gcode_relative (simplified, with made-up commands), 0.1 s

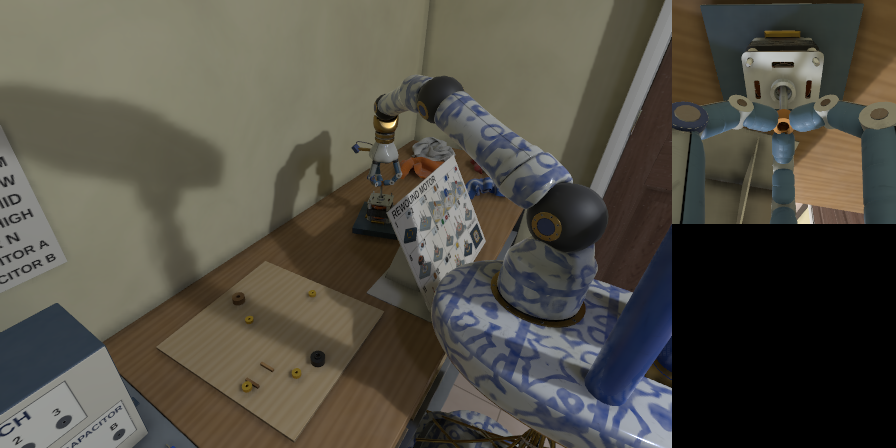R 580 -346 147, 0 -1 -100, -19 -98 1, 11, tips 0 -14 132, 12 7 132, -11 6 132. Base. Camera 65 635 681, 49 -69 -53, -82 -58 0

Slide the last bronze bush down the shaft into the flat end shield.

G91 G1 X0.4 Y0.2 Z-6.6 A0.0 B0.0 C0.0 S0.0
